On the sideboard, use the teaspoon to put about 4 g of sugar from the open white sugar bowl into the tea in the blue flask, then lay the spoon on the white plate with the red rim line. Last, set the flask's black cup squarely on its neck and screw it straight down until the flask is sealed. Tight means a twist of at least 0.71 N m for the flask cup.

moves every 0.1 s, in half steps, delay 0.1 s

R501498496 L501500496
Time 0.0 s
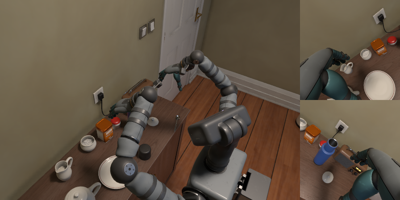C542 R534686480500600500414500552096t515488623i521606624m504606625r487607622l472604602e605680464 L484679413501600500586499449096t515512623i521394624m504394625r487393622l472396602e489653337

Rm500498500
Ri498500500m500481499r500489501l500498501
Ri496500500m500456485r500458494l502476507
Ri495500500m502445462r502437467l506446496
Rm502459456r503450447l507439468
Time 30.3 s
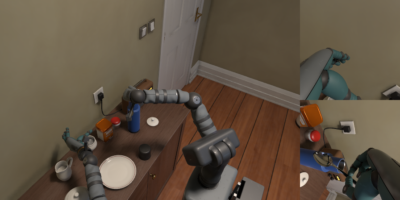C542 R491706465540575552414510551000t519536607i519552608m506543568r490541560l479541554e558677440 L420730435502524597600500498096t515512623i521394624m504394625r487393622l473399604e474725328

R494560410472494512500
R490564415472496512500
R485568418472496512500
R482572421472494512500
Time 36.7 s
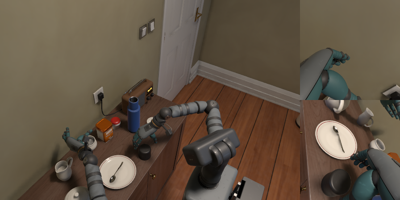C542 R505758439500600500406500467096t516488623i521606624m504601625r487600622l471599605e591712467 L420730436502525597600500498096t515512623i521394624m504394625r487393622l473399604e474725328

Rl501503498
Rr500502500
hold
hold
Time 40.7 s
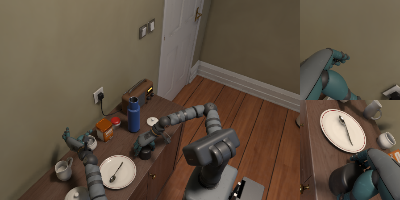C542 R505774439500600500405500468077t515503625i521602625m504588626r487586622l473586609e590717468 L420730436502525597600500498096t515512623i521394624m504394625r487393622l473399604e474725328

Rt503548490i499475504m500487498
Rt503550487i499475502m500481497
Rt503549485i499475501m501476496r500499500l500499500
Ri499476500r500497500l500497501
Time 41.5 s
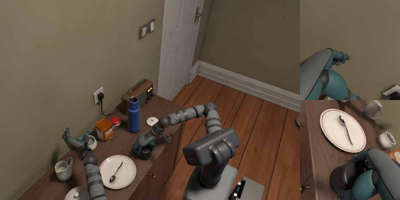C542 R505774439500600500405500468065t517510625i521590628m503590625r487588622l472590609e590717468 L420730436502525597600500498096t515512623i521394624m504394625r487393622l473399604e474725328

R501474496 L530502514500508500500
R505448495502498500500 L557506529500512500500
R526440488502490500500e519482499 L577510538500514500500
R548446479500482500500t501548484m502474495e536486497 L586512542500514500500
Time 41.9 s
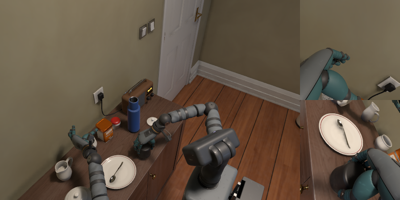C542 R507766438500600501406501465064t516511625i521590628m503591626r487588622l472590609e593715468 L431732441509525596600500490096t515512623i521394624m504394625r487393622l473399604e474727330

R564448483500474500500e547496495 L590512543500514500500
R572446491500466500500e551502492 L591512541500514500500
R566434506498464500500 L589512539500514502500
R555422518499464498500 L590516537498514500500
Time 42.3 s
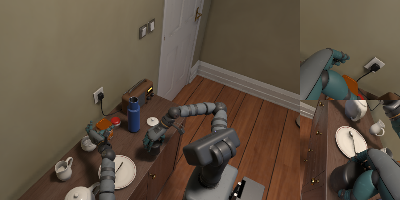C542 R520755436500600501415500447064t516511625i522590628m504591626r487588622l472590609e602714466 L449734450518525595598500481096t515512623i521394624m504394625r487393622l473399604e475730333

R542412531500466498500 L590514535500514500500e511516532
R532408539500468498500 L591518533500512500500e512516534
R522406545500470498500 L584518533500512500500
R515406547500472498500 L576518535500512500500
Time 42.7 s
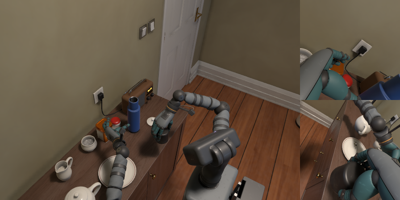C542 R529733445500600500433500426064t516511625i522590628m504591626r487588622l472590609e603711466 L471739460529526592596500471096t515512623i521394624m504394625r487393622l473399604e478736342

R508406549500474498500 L557514537500508500500
R504406550500476500500e443454496 L535514533
R502408550500478500500e436446490 L516506518
R501416546500478498500e430444485 L505502503
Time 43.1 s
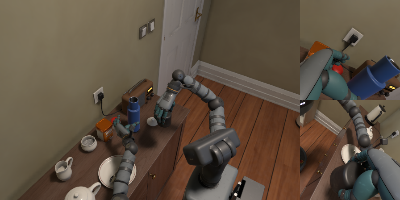C542 R531713457500600500448500415064t516511625i522590628m504591626r487588622l472590609e592701465 L480742467532526591594500467096t515512623i521394624m504394625r487393622l473399604e482739349

R499444529500482498500e447452483
R499472512502490499500e473460483
R500482506502494499500e486460480
R500482506500494498500e485456476
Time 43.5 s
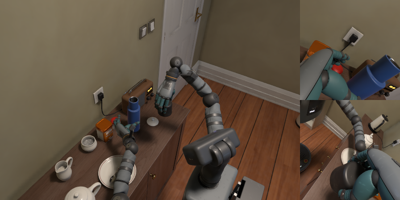C542 R530705462501600500456500410064t516511625i522590628m504591626r487588622l472590609e585692461 L480742467532526591594500467096t515512623i521394624m504394625r487393622l473399604e482739349

R499486506500492498500e482450471
R500486506502494500500e484446465
R503486505e489460470
R504490501e491484485
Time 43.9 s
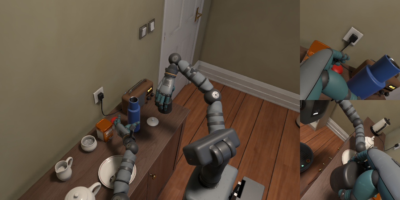C542 R530701464500600500460501408064t516511625i522590628m504591626r487588622l472590609e584681454 L480742467532526591594500467096t515512623i521394624m504394625r487393622l473399604e482739349

R502498499500500500500e492498498
Ri498481500e492502500
hold
L501498496
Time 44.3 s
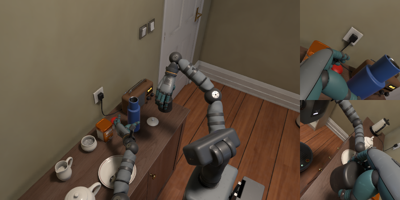C542 R530701464500600500460500408064t516511625i522590628m504591626r487588622l472590609e584681454 L480742467532526591594500467096t515512623i521394624m504394625r487393622l473399604e482739349

hold
R501500494
R502502492 L499496496
L498496493
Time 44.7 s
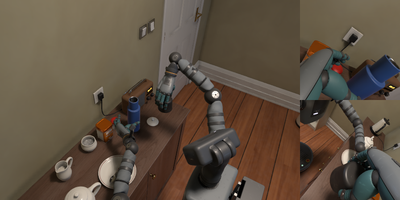C542 R530701464500600500460500408064t516511625i522590628m504591626r487588622l472590609e584681454 L480742467532526591594500467096t515512623i521394624m504394625r487393622l473399604e482739349

hold
hold
hold
L510506519
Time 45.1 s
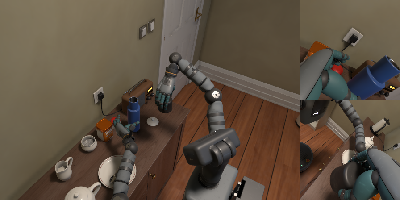C542 R530701464500600500460500408064t516511625i522590628m504591626r487588622l472590609e584681454 L479741467532526591594500467096t515512623i521394624m504394625r487393622l473399604e481739349

L517512541
L520514552e532498555
L518514550e533494551
L519514548e535486552
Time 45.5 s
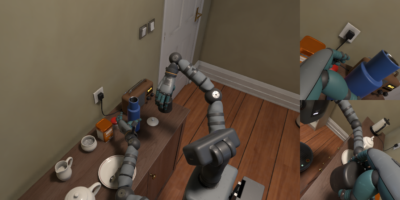C542 R531701464500600500460500408064t516511625i522590628m504591626r487588622l472590609e584681454 L483745478532526591594500467096t515512623i521394624m504394625r487393622l473399604e488739359

L519514546e538486553
L516510537
L512508528
L509506521
